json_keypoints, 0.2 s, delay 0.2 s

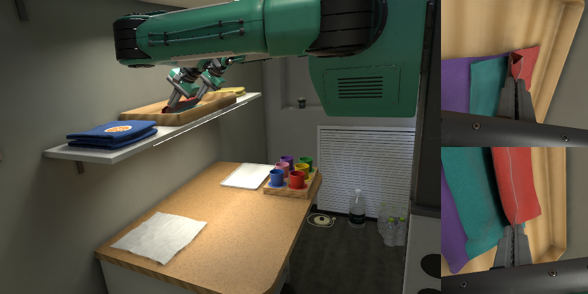R 718 -226 448, 68 3 -74, 74 4 68, 2. L 712 -37 447, 67 3 -74, 74 3 67, 2. Base. Camera -31 801 601, 52 -80 -30, -85 -52 -10
{"right": {"points": [636.6, -229.7, 536.1, 709.6, -226.7, 440.3, 725.7, -225.8, 455.0]}, "left": {"points": [631.5, -40.8, 536.2, 720.2, -36.3, 454.7, 704.1, -37.0, 440.1]}, "base": [0.0, 0.0, 0.000]}

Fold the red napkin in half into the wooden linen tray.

{"right": {"points": [625.9, -229.7, 527.4, 699.5, -226.7, 432.2, 714.3, -225.9, 445.7]}, "left": {"points": [620.9, -41.4, 528.4, 708.9, -36.9, 446.3, 694.1, -37.5, 432.8]}, "base": [0.0, -0.2, 0.000]}
